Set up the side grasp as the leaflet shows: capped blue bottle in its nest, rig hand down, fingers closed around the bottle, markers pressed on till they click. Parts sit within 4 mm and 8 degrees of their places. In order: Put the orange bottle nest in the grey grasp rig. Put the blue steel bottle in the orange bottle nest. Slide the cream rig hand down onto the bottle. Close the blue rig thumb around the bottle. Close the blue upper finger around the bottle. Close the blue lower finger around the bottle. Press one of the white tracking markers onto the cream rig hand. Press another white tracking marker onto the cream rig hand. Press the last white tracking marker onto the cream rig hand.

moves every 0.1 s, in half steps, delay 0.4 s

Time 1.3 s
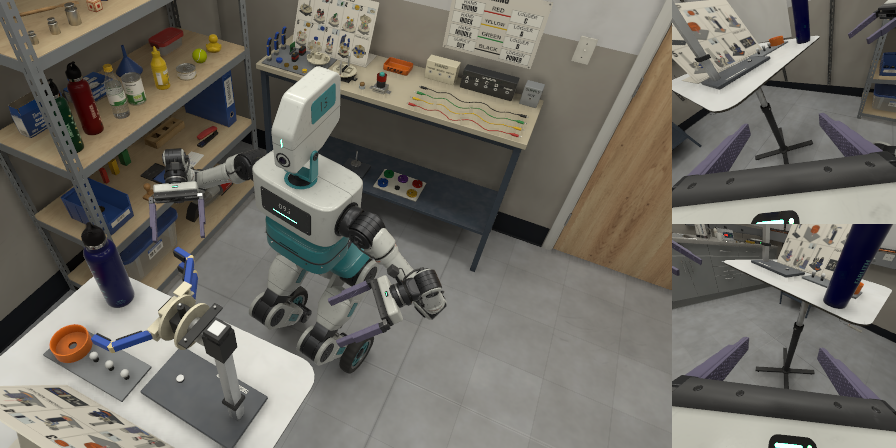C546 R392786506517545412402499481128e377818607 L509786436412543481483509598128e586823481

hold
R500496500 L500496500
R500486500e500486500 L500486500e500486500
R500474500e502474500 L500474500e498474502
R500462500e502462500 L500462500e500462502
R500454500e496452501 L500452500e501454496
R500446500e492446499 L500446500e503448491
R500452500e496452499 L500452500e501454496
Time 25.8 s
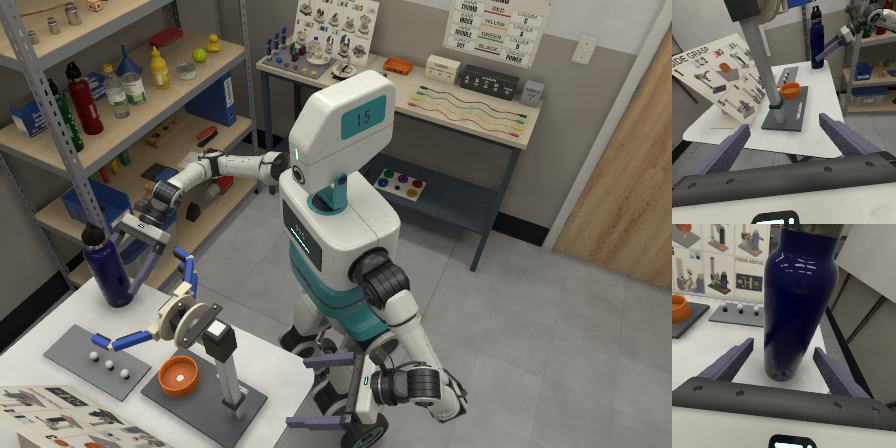C546 R365767448457550425413500549111e410762566 L489748369411543514520509598128e577785383

R500500500500500500460
R500500500500500500460
R500500500500500500460
hold
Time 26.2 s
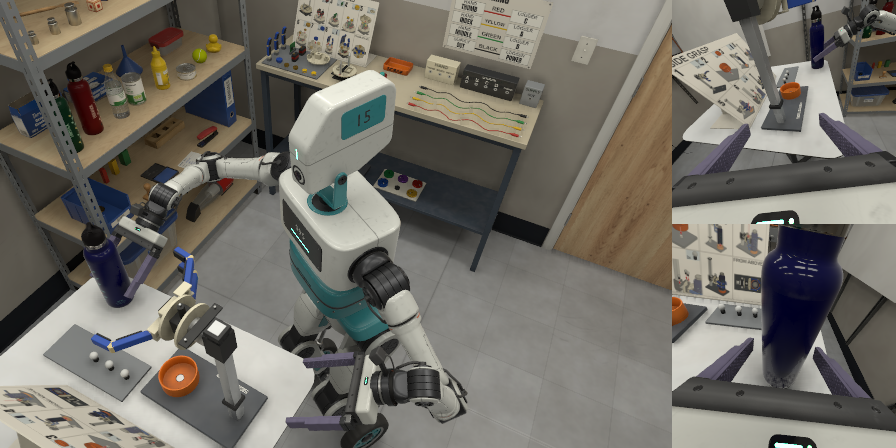C546 R364767446457550425413500549111e409762564 L489748369411543514520509598128e577785383

R500500500500500500460
R500500500500500500460
R500500500500500500490
R500500500500500500490
R500498500500500500490
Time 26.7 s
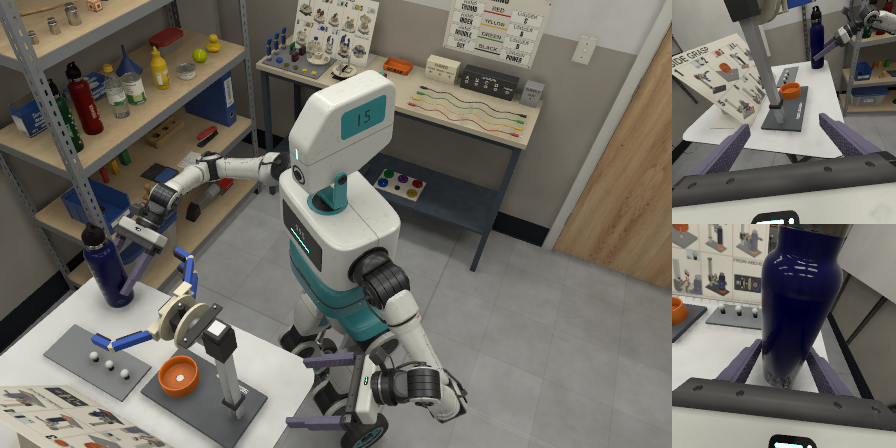C546 R364767446457550425413500549073e409762564 L489748369411543514520509598128e577785383

R500486500
R500470500
R500458500
R502462502e491482497
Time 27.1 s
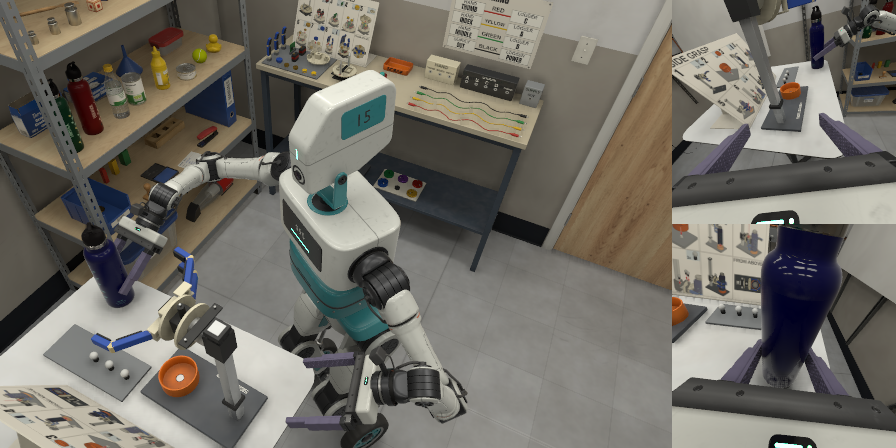C546 R364767446457550425413500549073e409762564 L489748369411543514520509598128e577785383

R502476500e494484501
Re498492502
R500496500498500500500
hold
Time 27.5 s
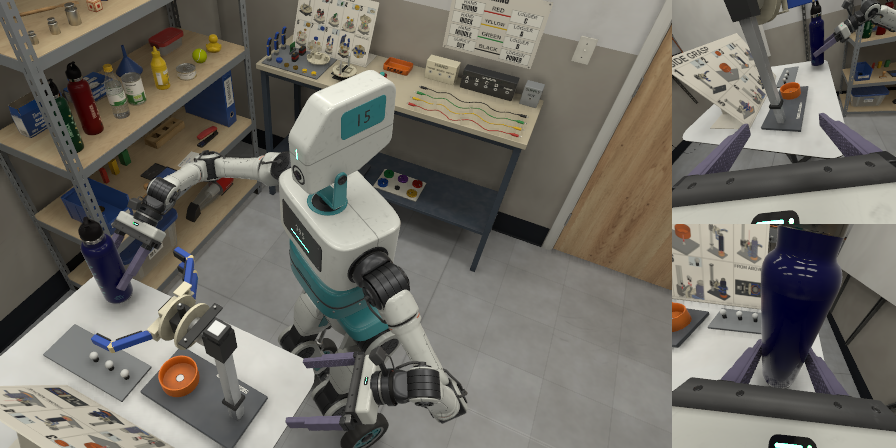C546 R364761446457550425413500549073e407761563 L489748369411543514520509598128e577785383

R500498502
hold
hold
hold
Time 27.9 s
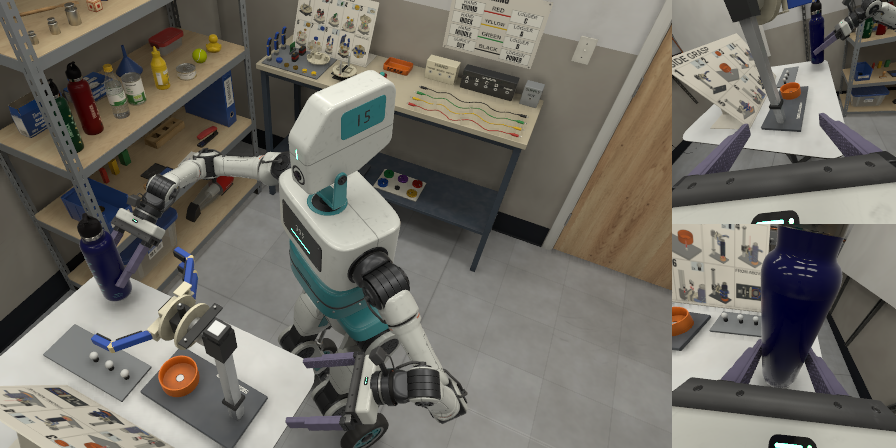C546 R364759446457550425413500549073e407759563 L489748369411543514520509598128e577785383

R512494484500492500500
R523488466500486500500
R536484446500478500500
R546480432500472500500
R553478425498468500500
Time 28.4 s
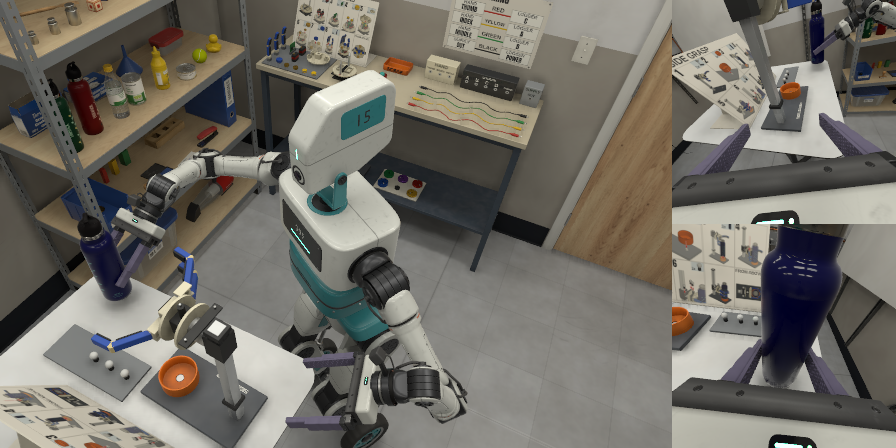C546 R364759446458550424413500549073e407759563 L489748369411543514520509598128e577786383

R557476422498466500500
R557480422498466500500
R559482422498468500500
R561488420498468500500
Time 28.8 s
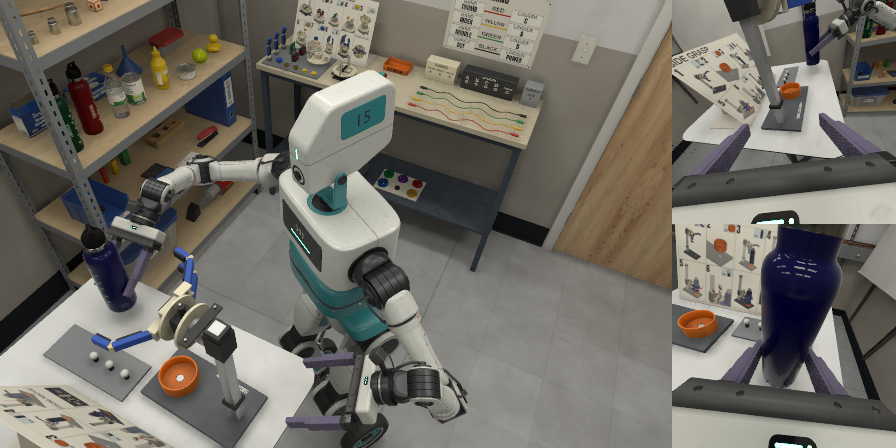C546 R373756433473551418405500532073e404759554 L489748369411543514520509598128e577786383

R563494420500466500500
R567498421500468500500
R569498425498474500500
R575498434498482500500
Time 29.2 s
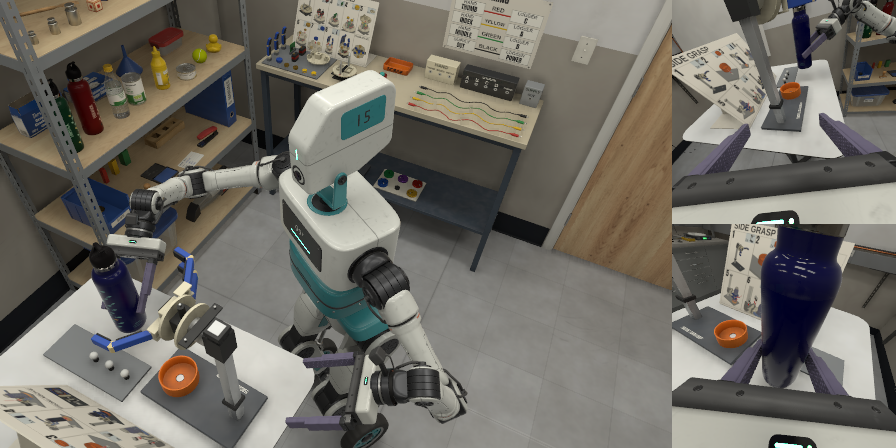C546 R386752416494550414400500507073e401758539 L489748369411543514520509598128e577786383

R580498443498490500500
R580498451
R573498458
R554498469
